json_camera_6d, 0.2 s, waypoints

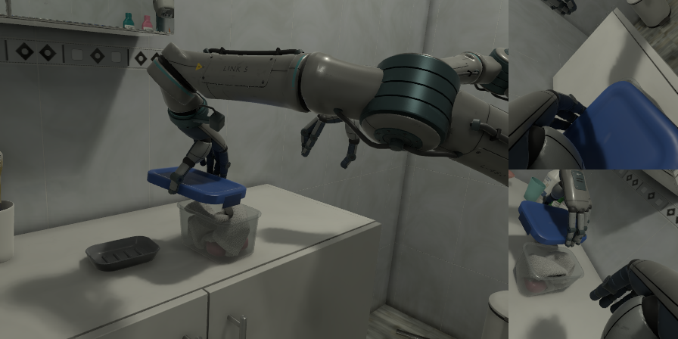R 149 -28 869, -26 93 26, -96 -28 4, 70, tips 15 5 122, 21 90 123, 4 90 123, -13 91 120, -28 91 104. L -102 27 766, -29 91 29, -53 10 -84, 93, tips 15 18 118, 21 -112 114, 4 -111 120, -12 -113 115, -28 -102 98. Camera 1167, 6 -97 -24
{"right": {"position": [0.149, -0.028, 0.869], "rotation": [-0.114, 0.238, -0.965, -0.959, -0.280, 0.045], "gripper": 0.070, "thumb": [0.015, 0.005, 0.122], "index": [0.021, 0.090, 0.123], "middle": [0.004, 0.090, 0.123], "ring": [-0.013, 0.091, 0.120], "little": [-0.028, 0.091, 0.104]}, "left": {"position": [-0.102, 0.027, 0.766], "rotation": [0.794, 0.398, -0.459, -0.535, 0.098, -0.839], "gripper": 0.093, "thumb": [0.015, 0.018, 0.118], "index": [0.021, -0.112, 0.114], "middle": [0.004, -0.111, 0.120], "ring": [-0.012, -0.113, 0.115], "little": [-0.028, -0.102, 0.098]}}

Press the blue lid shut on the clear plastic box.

{"right": {"position": [0.149, -0.029, 0.869], "rotation": [-0.114, 0.238, -0.965, -0.959, -0.280, 0.044], "gripper": 0.070, "thumb": [0.015, 0.005, 0.123], "index": [0.021, 0.090, 0.123], "middle": [0.004, 0.090, 0.123], "ring": [-0.013, 0.091, 0.120], "little": [-0.028, 0.091, 0.103]}, "left": {"position": [-0.058, 0.026, 0.822], "rotation": [0.727, 0.415, -0.548, -0.625, 0.068, -0.778], "gripper": 0.093, "thumb": [0.014, -0.014, 0.123], "index": [0.020, -0.088, 0.121], "middle": [0.005, -0.099, 0.121], "ring": [-0.012, -0.107, 0.118], "little": [-0.028, -0.103, 0.098]}}
